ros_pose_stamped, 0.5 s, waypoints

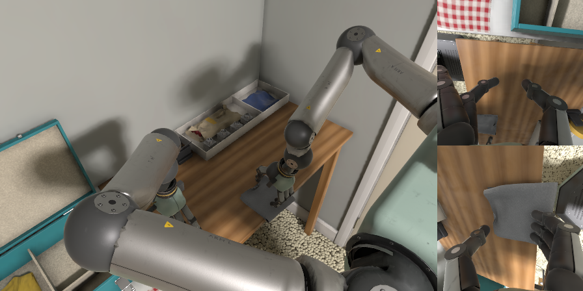R 462 -105 54, 35 -1 -94, -94 2 -35, 73, tips 0 -46 145, 23 44 147, 0 44 147, -23 44 147. L 560 218 120, 6 -1 -100, 100 1 6, 39, tips 0 30 145, 23 -102 130, 0 -27 146, -23 -103 129. Base. Camera 96 459 886, 53 -49 -69, -70 -71 -3
right_pose: {position: {x: 0.4623, y: -0.1046, z: 0.0543}, orientation: {x: -0.689, y: 0.703, z: -0.129, w: 0.122}}
right_gripper: {position: 0.0728}
right_thumb: {thumb_x: 0.0000, thumb_y: -0.0460, thumb_z: 0.1449}
right_index: {index_x: 0.0230, index_y: 0.0445, index_z: 0.1466}
right_middle: {middle_x: 0.0000, middle_y: 0.0445, middle_z: 0.1467}
right_ring: {ring_x: -0.0230, ring_y: 0.0439, ring_z: 0.1467}
left_pose: {position: {x: 0.5599, y: 0.2179, z: 0.1196}, orientation: {x: 0.702, y: 0.711, z: 0.019, w: 0.023}}
left_gripper: {position: 0.0392}
left_thumb: {thumb_x: 0.0000, thumb_y: 0.0295, thumb_z: 0.1448}
left_index: {index_x: 0.0230, index_y: -0.1023, index_z: 0.1295}
left_middle: {middle_x: 0.0000, middle_y: -0.0274, middle_z: 0.1464}
left_ring: {ring_x: -0.0230, ring_y: -0.1027, ring_z: 0.1289}
base: {forward: 0.0000, left: 0.0000, turn_left: 0.000}

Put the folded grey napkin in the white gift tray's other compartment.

right_pose: {position: {x: 0.4307, y: -0.1054, z: 0.0494}, orientation: {x: -0.697, y: 0.694, z: -0.129, w: 0.125}}
right_gripper: {position: 0.0672}
right_thumb: {thumb_x: 0.0000, thumb_y: -0.0413, thumb_z: 0.1449}
right_index: {index_x: 0.0230, index_y: 0.0402, index_z: 0.1466}
right_middle: {middle_x: 0.0000, middle_y: 0.0402, middle_z: 0.1467}
right_ring: {ring_x: -0.0230, ring_y: 0.0402, ring_z: 0.1467}
left_pose: {position: {x: 0.5598, y: 0.2179, z: 0.1197}, orientation: {x: 0.702, y: 0.711, z: 0.019, w: 0.024}}
left_gripper: {position: 0.0394}
left_thumb: {thumb_x: 0.0000, thumb_y: 0.0297, thumb_z: 0.1448}
left_index: {index_x: 0.0230, index_y: -0.1021, index_z: 0.1292}
left_middle: {middle_x: 0.0000, middle_y: -0.0268, middle_z: 0.1463}
left_ring: {ring_x: -0.0230, ring_y: -0.1029, ring_z: 0.1286}
base: {forward: 0.0000, left: -0.0002, turn_left: 0.000}
